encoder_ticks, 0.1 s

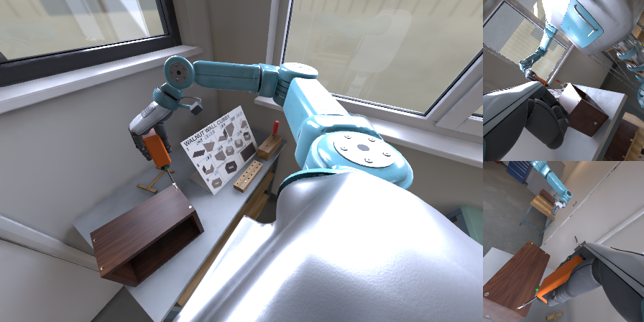R joints 91 64 -82 104 112 -56 -31, 469 -221 1167, 6 12 -99, 41 90 13, 38, tips 12 12 128, 23 65 129, 3 64 135. L joints 75 52 -76 71 137 -80 -101, 481 245 1088, 9 -36 -93, 32 89 -32, 0, tips 21 -44 81, 17 -48 124, 6 -43 74. Torso joints 418. Base. Head -57 46. Camera 79 -68 1476, 38 -59 -71, -84 -54 0
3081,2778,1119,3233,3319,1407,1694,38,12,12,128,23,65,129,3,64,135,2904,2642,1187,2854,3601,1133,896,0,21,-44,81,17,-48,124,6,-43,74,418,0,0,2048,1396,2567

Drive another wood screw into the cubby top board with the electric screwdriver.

3082,2779,1119,3233,3319,1407,1695,23,12,28,128,22,56,127,4,51,131,2904,2643,1187,2855,3601,1133,896,0,22,-45,81,17,-47,125,7,-44,74,418,0,0,2048,1397,2567
